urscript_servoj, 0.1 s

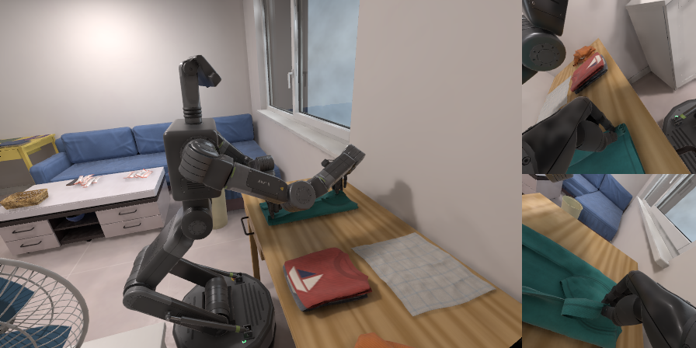R joints 63 6 -35 56 65 -85 -55, 588 -21 853, 0 0 -100, 11 99 0, 0, tips 13 39 125, 21 51 126, 3 52 126, -12 47 121, -28 49 109. L joints 43 22 -67 124 49 -76 0, 276 -59 807, 0 0 -100, -11 99 0, 0, tips 15 -40 125, 17 -53 126, 6 -45 63, -10 -43 56, -22 -42 51. Torso joints 258. Base. Camera 89 -903 1362, 16 91 -39, 98 -21 -7
servoj([1.1031, 0.1024, -0.6155, 0.9832, 1.1274, -1.4833, -0.9523]) # right
rq_move(255) # right
set_thumb([0.013, 0.039, 0.125]) # right
set_index([0.021, 0.051, 0.126]) # right
set_middle([0.003, 0.052, 0.126]) # right
set_ring([-0.012, 0.047, 0.121]) # right
set_little([-0.028, 0.049, 0.109]) # right
servoj([0.7521, 0.3779, -1.1736, 2.1636, 0.8465, -1.3233, -0.0032]) # left
rq_move(255) # left
set_thumb([0.015, -0.040, 0.125]) # left
set_index([0.017, -0.053, 0.126]) # left
set_middle([0.006, -0.045, 0.063]) # left
set_ring([-0.010, -0.043, 0.056]) # left
set_little([-0.022, -0.042, 0.051]) # left
set_torso([0.258])
set_base([0.000, 0.000, 0.0000])

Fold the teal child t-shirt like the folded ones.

servoj([1.0921, 0.0639, -0.6301, 0.9595, 1.0994, -1.4355, -0.9345]) # right
set_thumb([0.019, 0.074, 0.108]) # right
set_index([0.019, 0.031, 0.117]) # right
set_middle([0.005, 0.042, 0.121]) # right
servoj([0.7439, 0.4067, -1.1682, 2.1761, 0.8554, -1.3122, -0.0154]) # left
rq_move(254) # left
set_thumb([0.019, -0.073, 0.108]) # left
set_index([0.023, -0.018, 0.108]) # left
set_little([-0.021, -0.042, 0.051]) # left
